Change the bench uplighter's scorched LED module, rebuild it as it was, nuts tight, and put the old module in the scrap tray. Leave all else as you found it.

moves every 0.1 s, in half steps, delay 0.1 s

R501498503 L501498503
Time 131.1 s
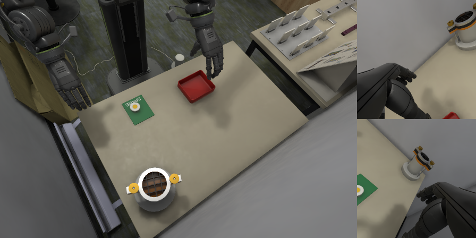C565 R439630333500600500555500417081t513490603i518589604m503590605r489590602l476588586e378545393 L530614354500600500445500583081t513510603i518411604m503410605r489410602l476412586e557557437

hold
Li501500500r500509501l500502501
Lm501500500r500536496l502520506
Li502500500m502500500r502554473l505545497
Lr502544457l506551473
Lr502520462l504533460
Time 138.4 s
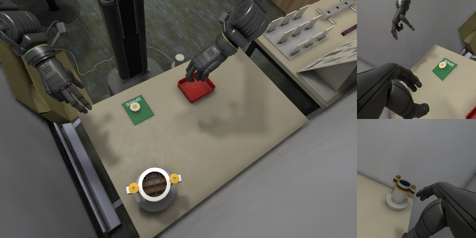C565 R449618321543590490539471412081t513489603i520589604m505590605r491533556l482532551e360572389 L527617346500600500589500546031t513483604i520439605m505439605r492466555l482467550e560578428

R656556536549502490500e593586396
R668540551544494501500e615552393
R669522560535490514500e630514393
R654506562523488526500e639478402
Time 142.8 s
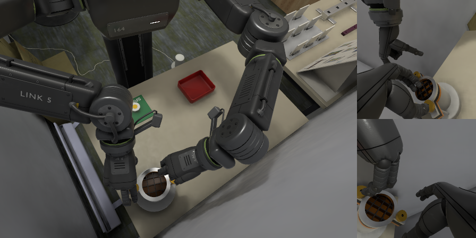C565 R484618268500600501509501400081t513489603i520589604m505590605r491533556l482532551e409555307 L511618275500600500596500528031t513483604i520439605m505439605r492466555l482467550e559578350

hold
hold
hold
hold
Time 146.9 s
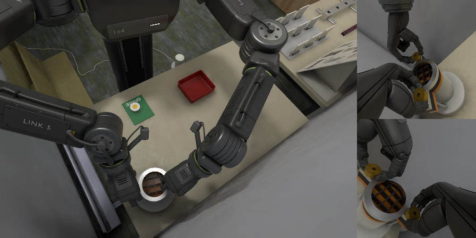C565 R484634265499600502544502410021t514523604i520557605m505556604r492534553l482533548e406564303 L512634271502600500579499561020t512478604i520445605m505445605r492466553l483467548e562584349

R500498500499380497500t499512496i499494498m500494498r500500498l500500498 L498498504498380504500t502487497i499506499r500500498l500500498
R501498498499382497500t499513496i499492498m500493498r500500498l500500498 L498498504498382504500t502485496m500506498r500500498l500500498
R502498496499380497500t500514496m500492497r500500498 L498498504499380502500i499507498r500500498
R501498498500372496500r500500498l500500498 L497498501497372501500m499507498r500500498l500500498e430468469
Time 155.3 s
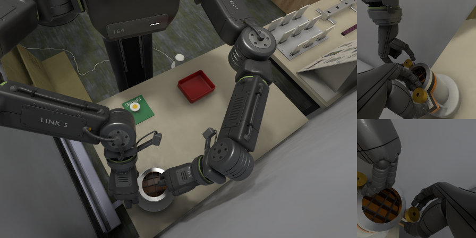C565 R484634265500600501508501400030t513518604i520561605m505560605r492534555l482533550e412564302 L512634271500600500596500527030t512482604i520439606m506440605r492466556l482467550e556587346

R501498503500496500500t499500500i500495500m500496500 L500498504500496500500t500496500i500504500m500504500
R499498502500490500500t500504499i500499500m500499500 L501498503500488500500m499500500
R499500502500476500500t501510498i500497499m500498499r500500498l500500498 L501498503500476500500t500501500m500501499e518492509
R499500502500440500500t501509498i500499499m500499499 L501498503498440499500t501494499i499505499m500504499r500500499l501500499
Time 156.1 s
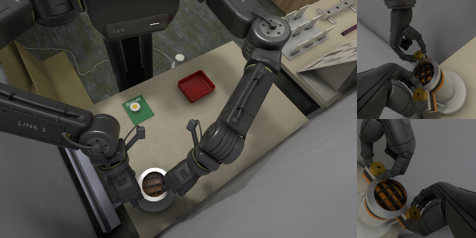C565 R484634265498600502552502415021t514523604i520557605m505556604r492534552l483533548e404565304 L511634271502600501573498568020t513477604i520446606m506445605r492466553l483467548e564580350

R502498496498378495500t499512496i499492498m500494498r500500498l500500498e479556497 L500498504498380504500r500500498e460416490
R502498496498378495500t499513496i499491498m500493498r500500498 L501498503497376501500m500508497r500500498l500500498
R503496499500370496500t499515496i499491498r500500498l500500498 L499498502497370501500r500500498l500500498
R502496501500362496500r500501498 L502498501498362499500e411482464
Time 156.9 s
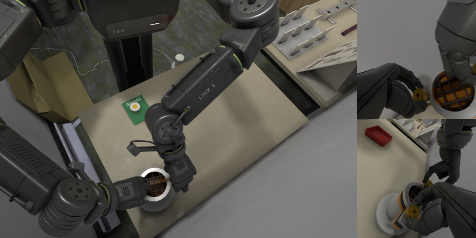C565 R484634264498600499591502542018t513525604i520557605m505555604r492534548l482534543e410582300 L511634271500600500441500580019t512477604i521447605m505445605r492467549l482467544e546565344

hold
R502496505500494500500t500509498i499492498m500496499
Ri499493498m500497499r500501499
Lr500499499l500499500
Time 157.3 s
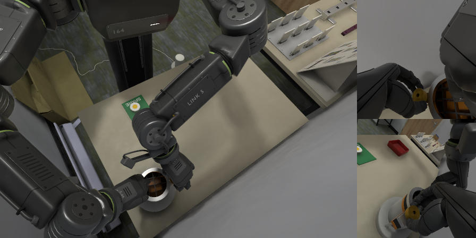C565 R485634264500600500581500559019t512524604i520556605m505554604r491535547l482535543e414582299 L511634271500600499426501568018t512477604i520447605m505445605r491466548l482466543e542567342

R501498503t500508498i499494499 Lt503487496i498506498m500507497
Rt500504499i500498499m500499499 Lt501494499i499502499m500503499
Rt500499500i500501500m500501500r500499500 L501498503500502500500t500501500i501500500m500499500r500501501l500501500e504516497
R501498503500506500500i500501500m500501500 L501498503500506500500i500499500
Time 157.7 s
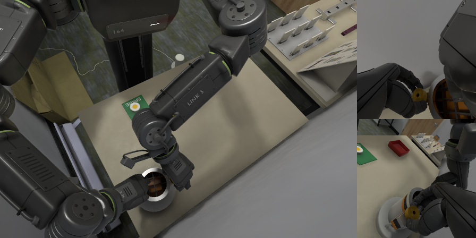C565 R485634264500600500580500559020t512524604i520557605m505555604r492536547l482535542e415582299 L511634271500600499426500568019t512477604i520446605m506444605r492465547l482465543e542567342

R500498504500514500500t500498500i500501500m500502500 L501498503500512500500t500502500i500499500m500499500
R500498504499548502500t500498500i500502500m500502500 L501498503500546500500t500502500i500498500m500498500
R498498504499588502500t500496500i500504500m500504500e431480516 L500498504500588500500t500504500i500496500m500496500
R499498502500620500500i500502500r500500501l500500501 L502498505500622500500
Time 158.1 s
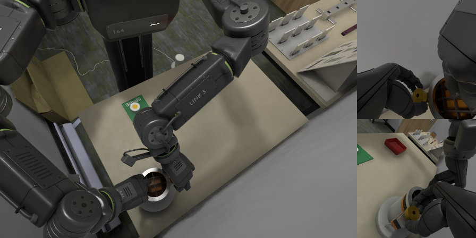C565 R485634264500600500586500552024t512522604i520558605m505557604r492535547l482535542e412582300 L511634271500600500433500574023t512480604i521444605m506443605r492466548l482466543e545568343

R500496504498636499500i500501500r500500503l501498502e425440527 L503498508499638502500i500498500
R502496505499636497500m500501501r500499503l500498504 L504498506499636502500i500498500r500500502l501501503
R501496507500628496500m500501501r500499505l500499503 L503496504496628503500t501500500r500499504
R502498510501620494500e497460507 L504496502496622503500i499498500r500500504l500501505
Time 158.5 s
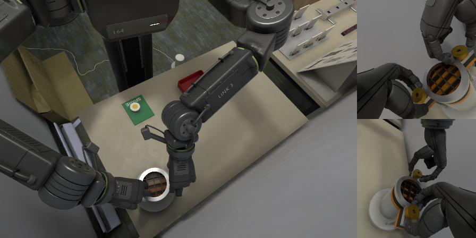C565 R484635264497600499598503482030t512518604i520561605m505560605r492534549l482533545e400573303 L511634272501600501498499600030t512483604i521441605m506439605r492466549l482466544e560569349

R501496507500620496500r500499503l500500501e510490498 L502496501496622503500
R503496504497624496500t500499500r500500502l500500501 L503496499498624504500r500500502l500500503
R503494499495634497500r500500502l500500501 L503498499498632504500r500500502
R503494499495632497500l500500501e578486480 L502498501498632504500e432566461
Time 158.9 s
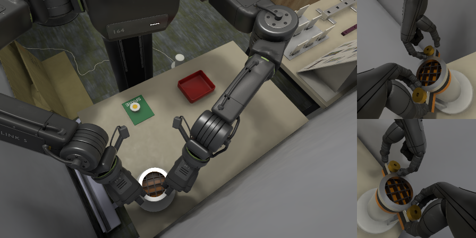C565 R484635265498600502565503424030t512518604i520561605m505561605r492533553l482533547e400568304 L512634271502600501562498578031t513482604i520439605m506439605r492466553l482467549e565578351

R503494499495598497500l501500501 L500498504497600505500r500500502
R502494501496556500500r500500501l501500501 Ll500500501
Rl500500501
Rl500500501 L497498505
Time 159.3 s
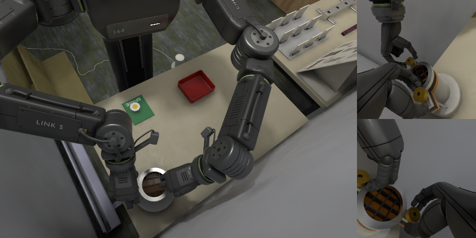C565 R485634264501600501512500401031t512518604i520561605m505561605r492533555l482533548e410567302 L512634271500600501595500530031t513482604i520439605m506439605r492466555l482467550e557587346

Rl500500501
Rl500500501
Rt501505500i500495500m500495500l500500501 Lt500496501i500505500m500505500
hold
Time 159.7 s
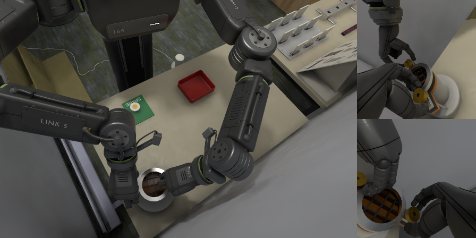C565 R484634265500600500508500400031t512518604i520561605m505560605r492533555l482533549e411566301 L512634271500600500596500527031t513482604i520439605m506439605r492466555l482467550e556587346

Ri500495500m500495500 Lt500496500i500505500m500506500
R499498502500498500500i500499500m500499500 Lt500499500i500501500m500501500
R499498502500494500500t500506499i499497499m500497499 L501498503500494500500t500495499i500502500m500503499r500500499l501500499
R499498502500486500500t501513496i499494498m500494497r500500498l501500498 L501498503500486500500t501490498i500504499m500505498r500500497l501500498
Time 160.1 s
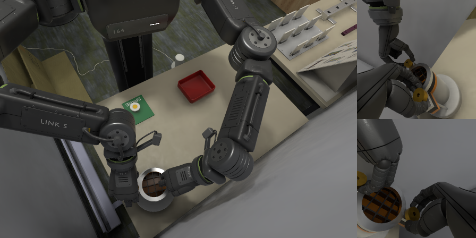C565 R484634265500600500509500400023t513521605i520557606m505556606r492533555l482533550e411566301 L511634271500600500596500528023t513479605i520443605m506443606r492466555l482467550e556587346

R499500502500460500500t501517495i499491498m500492497 L501498503500458500500t501492498i500503499m500504498e533486518
R499500502500420500500i499492498m500493497r500500497 L500498504498420499500t501492498i499504499l501500498
R499498502500390500500t501517495i499491498m500492498l500500498e441504516 L500498504498390499500t501490497i499505498m499504498r500500498l500500498
R499498502501376498500r500500498 L497498505499378502500t501489497i499506498m499505498r500500498e529406523
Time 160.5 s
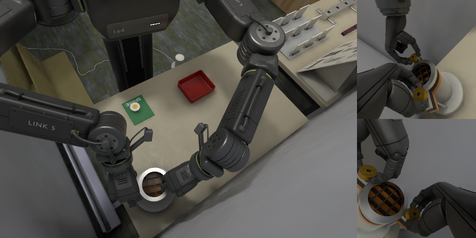C565 R484634265499600501536501407019t513523604i520555605m505554605r492533553l482533548e406567302 L512634271501600500584499554020t512477604i520444605m506445605r492466553l483467548e561585348

R499498502501374498500t500516495m500492497r500500498l500500498 L497498505498376504500t502487496i499507498m500506498r500500498l500500498
R500498500499376497500r500500498l500500498 L497498505498378504500t503485495i499507498m500506498r500500498e476424495
R501498498497380496500e492558494 L498498504498378504500r500500498l500499498
R501498498498374495500i498490497r500500498l500501498 L496498503497374501500i499508498r500500498
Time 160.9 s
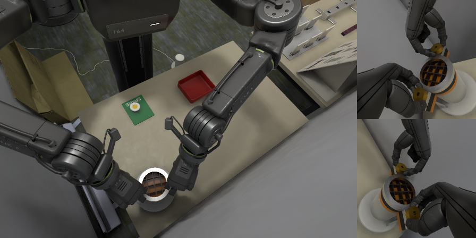C565 R484634265497600501588503453019t513524604i521556605m505555605r492533551l482533545e399568304 L512634271501600501530499595019t511476604i520444605m505445604r492466550l482467546e563569351

R501498498500366496500 L497498501497366501500m500507498r500499498l500499498
R502498501503360495500 L498498499498360499500
R502498501503360495500r500501499l500501499 L498498499498360499500
R503498504503392495500e592528479 L498498499499392497500
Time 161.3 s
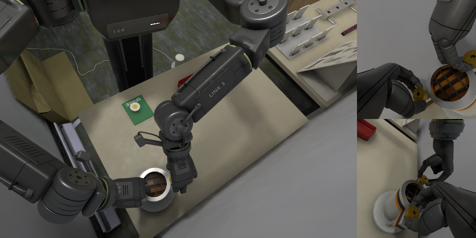C565 R484634264497600499597503525019t514524604i521556606m505554605r492533549l482534544e404580302 L512634271500600500457500590019t512477604i520445605m505446604r492465548l482466544e553566346

R503498504502436496500 L497498501499436497500m500505498r499499499l500499499
Lt505483495
Rt498515496r499501499
hold
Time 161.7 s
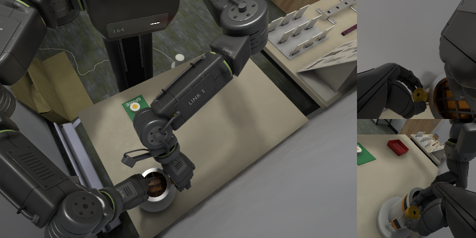C565 R485634264500600500581500558019t514524604i521556605m505554605r492534548l482535543e414583299 L512634271501600499427501569019t511477604i520446605m505446605r491465547l482465543e543567342

L498498504502498501500
Rt499509497i499494498m500496498 Lt503490498i499504499m500503499e501514498
Rt500502500i500499500m500499500 Lt500499500i500501500m500501500
R499498502500502500500t500499500i500501500m500501500 L499498502502502501500t500501500i500499500m500499500e505520498
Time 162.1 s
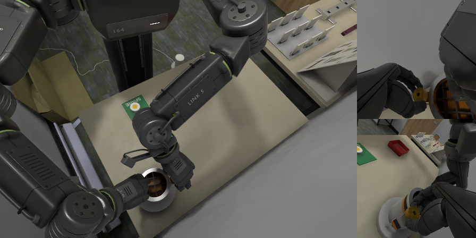C565 R485634264500600500581500559019t514524604i521556605m504555605r491535547l482535543e415583299 L512634271501600499427501568019t511477604i520445605m505445605r491465547l482465543e543568342

R499498502500506500500t500499500i500502500m500501500 L499498502502506501500t500502500i500499500m500499500e511518501
R499498502500526500500t500498500i500502500m500502500 L498500504502526501500t500502500i500498500m500498500e528516507
R499498502500568500500t500497500i500502500m500502500e445486509 L500500504502568501500t500502500i500497500m500497500
R498498504500606500500t500496500i499503500m500504500 L502500505499606502500t501503500m500497500
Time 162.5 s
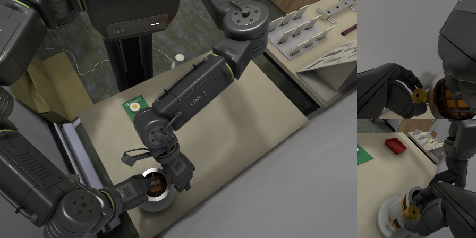C565 R485634264499600500586501552024t514522604i521559606m504557605r491535547l482535543e413583299 L511634271501600500433500574024t510480604i520443605m505443605r491465547l482465543e545570342

R498498504500632500500i499503500m500503500 L501498507499630502500
R501498507499638497500e435438525 L501498507499638502500i500499500m500498500r500501502l500501501
R503496508499634497500r501499502l500499502 L504496506499634502500t501501500i500498500r500501505l500502504
R503496508500626496500t499500500i500499500r500499504l500498502e490440511 L505496503498628504500l500501503
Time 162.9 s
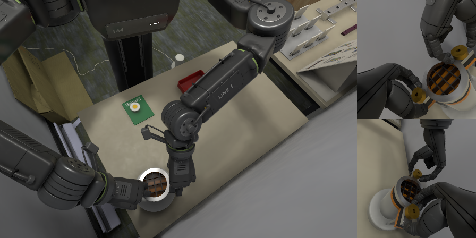C565 R484635264497600500598503482031t514518604i521562606m504560605r491535548l482535543e400577303 L511634272501600501498499600029t511482604i520441605m505440605r491465548l482465543e559571348

R501496507500624496500t499499500m501501500r500499503l500499502 L504496502496626503500m500499500
R502496505498628495500r500501504l501498503 L503496499496628503500r500500502l501500501
R504494502495634496500i499500500r500500503l501499504 L503496499496634503500r500501502l500500502
R504494500495640497500r500500504e578486480 L502498501498638504500r500501502e437566464
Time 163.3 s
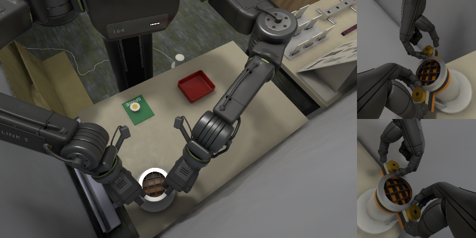C565 R484635265498600502563503422031t513518604i521561606m505561605r492534552l482533547e400568304 L512634271502600501565498576031t512482604i520439605m505439605r491466553l482466546e566578351

R503494499494612499500r500500502l500500502 L501498503497612505500r500500502l500500501
R502496501496568500500r500500502 L497498505497570505500l501500501
Rl500500501 Lr500500501
R498498504 Ll500500501
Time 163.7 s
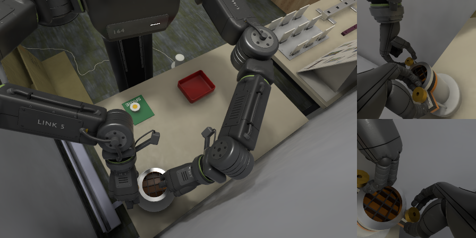C565 R485634264500600500511500401031t513517604i520561606m505561605r492534555l482532549e410567302 L512634271500600500596500529031t512482604i520439605m505439605r491466555l482466548e557587347

R498498504500504500500 Ll500500501
L501498503500500500500
hold
hold
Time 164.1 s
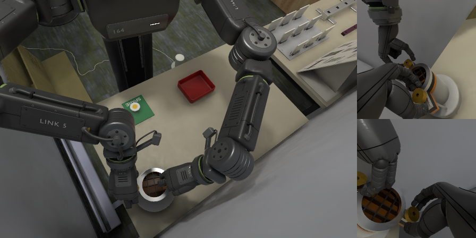C565 R484634265500600500508500400031t513517604i520561606m505561605r492534556l482532550e411567301 L512634271500600500596500527031t512482604i520439605m505439605r491466555l482466549e556587346

Rt500504500i500495500m500496500 Lt501497500i500503500m500504500l501501501
Rt500505500i500494500m500495500 Lt501496500i500504500m500505500
R501498503500498500500i500494500m500495500 L499498502500498500500i500504500m500505500
R501498503500496500500t499500500i500498500m500498500 L499498502500496500500t500497500i500504500m500504500
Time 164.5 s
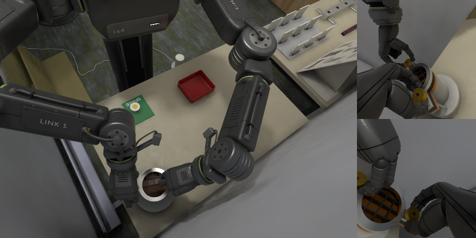C565 R484634265500600500508500400024t513520605i520557606m505557605r492534556l482532550e411567301 L512634271500600500596500527025t513480604i520442605m505442605r491466555l482467550e556587346

R502498501500490500500t500505499i500497499m500499499r500500499 L499498502500490500500t500497501m500501500
R499500502500476500500t501511497i500495498m500497498r500500497l501501498 L501498503500476500500t500502500i499500500
R499500502500440500500t501508498i500497499m500498499 L501500503500440500500t500495499i499502500m500503499l500500499e543476521
R499498502500402500500t501508498i500497499 L501500503498402499500t501488497i499505499m500507498r500500498l500500498
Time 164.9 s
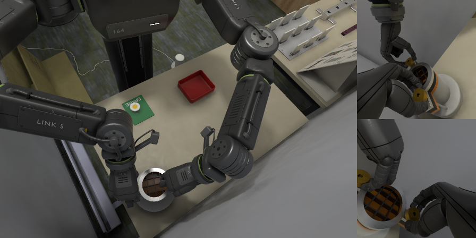C565 R484634265500600501517501401021t513522604i520555605m505555604r492534554l482533549e409567302 L512634271500600500593500535023t513479604i520444605m505443606r491466555l482467550e557587347

R499498502500380500500t500509498i499496499m500498500r500500498l500500498 L500498504498380499500t501488497i499506498m500507497
R500498500500374500500t500511497i499494498m500496499r500500498 L497498505499376502500t501487496i499507498m499508497r500500497l501500498
R500498500499374497500t500512497i499492498m500495498r500500498l500500498 L498498504498376504500t501486496i499508498m499509497l501500498
R501498498499376497500t500513496i499490497m500494497r500500498l500500498 L500498504498376504500r500500498e460418490
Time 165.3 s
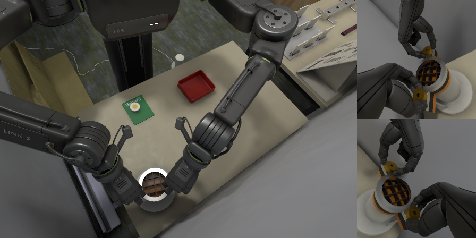C565 R484634265498600502573503432020t514524604i520556605m505555605r492534552l482533547e400568304 L512634271502600501553498585020t513477604i520445605m505444605r491467553l482467548e565576351

R501498498498374495500t500514496m500493497r500500498 L500498504496374503500t502486496i499507498r500500498l500500498
R503496499500368496500m500494498r500500498l500501498 L499498502497368501500r500500498
R502496501501362494500r500501498 L500498500496362498500e407482463
R504496502503356495500i498489497 L500498500498358499500m500509496r500500498l500499498
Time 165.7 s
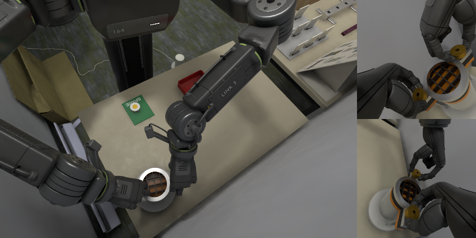C565 R484634264497600500600503497019t514524604i521556605m506555604r492534549l482534544e400576303 L511634271500600501484499599019t512476604i520445605m505444605r492467551l482467546e557565349

R503496504503376495500 L499498502499376497500e410530462
R502496505503418495500 L498498504499418497500
R502496505t499512496m499494498r500501499l500501499 Lt502485495m500507497r500499499l500499499
hold
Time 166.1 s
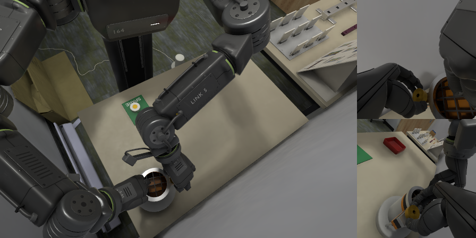C565 R485634264500600500583500556019t514525604i520557605m506555604r492535548l482534544e413583299 L512634271500600500429500571019t512478604i520446605m505445605r492467549l482466544e544567343

Rt499507498i499492498m500497499
R501496503500498500500r499501499 Lt502490498i499503499m500505498r500499499l500499499
Lt502491498
Rt500508498 Li499504499m500506498r500499499
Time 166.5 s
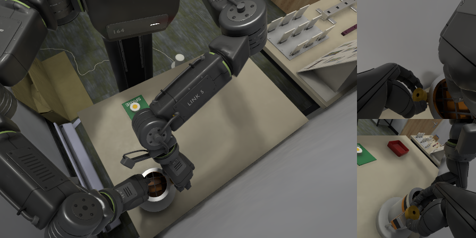C565 R485634264500600500581500559019t513524604i520556605m505555604r491536547l482535543e415583299 L511634271501600500427501568020t512477604i520445605m505444605r492466548l482465543e542567342

Lr500499499
hold
Rt500509498m500496499
Rt500508498m500497499
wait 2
Rt500504499i499496499m500498499 Lt501495499i499503499m500504499
Rt500501500i500499500m500499500 Lt500499500i500501500m500501500e503512499
R501498503500506500500t500499500i500501500m500501500 L498498504500504500500t500501500i500499500m500499500
R501498503499518502500t500498500i500502500m500502500 L498500504500516500500t500502500i500498500m500498500
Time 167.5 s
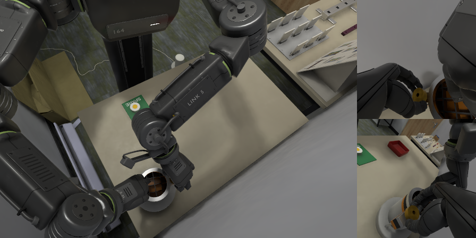C565 R485634264500600500581500559021t513523604i520557606m506555605r491536547l482535543e415583299 L511634271501600500427501568021t512478604i520444605m505443606r492465547l481465542e542568342

R498498504499556502500t500498500i500502500m500503500e454488509 L501500503500556500500t500502500i500498500m500498500e552508516
R498498504499596502500t500497500i500503500m500503500 L501498503499596502500t500503500i500497500m500498500
R498498504498626499500e411460524 L502496505499626502500
R500498504498638499500 L504496506499638502500t501502500i500498500m500498499r500500503l500501503
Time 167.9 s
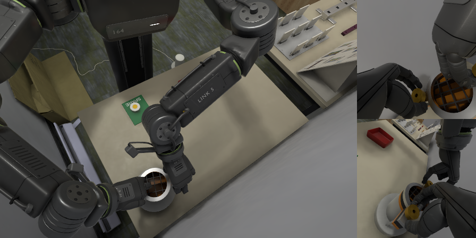C565 R484634264498600500596502528027t513520604i521561606m506559605r491536547l482535543e408582300 L511634271500600501454500589027t512480604i520441605m505440606r492465547l481465542e549569344

R501498507499636497500m500501500 L504496506497636501500t501502500i500498500r500501503
R503496508500628496500t500499500m500501500r500500501l500500502 L503498504496630503500m500499500r500501506l501502505
R503496508498624495500m500502500r500498505l500498504e499460506 L504496502496628503500r500500504l500501502
R502496505498626495500r500499504l501497504 L505496498496628503500r500500502l501502503
